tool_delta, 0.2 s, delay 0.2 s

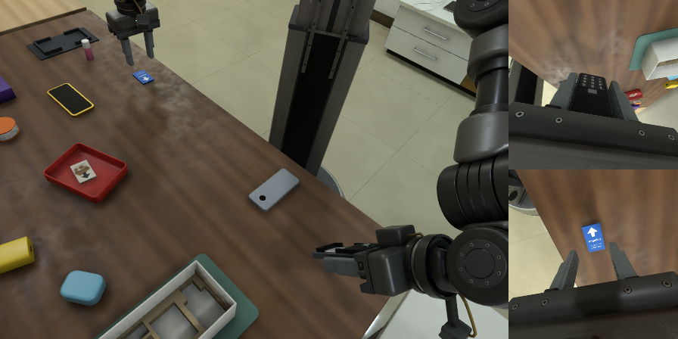R -243 523 791, 0 100 0, -73 0 -68, 48. L 182 460 223, -40 82 41, -89 -24 -39, 49. Base. Camera 588, 7 77 64, 100 -10 0

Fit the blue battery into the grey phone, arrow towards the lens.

R502502549500500500460 L500500500500500500490 B500500500
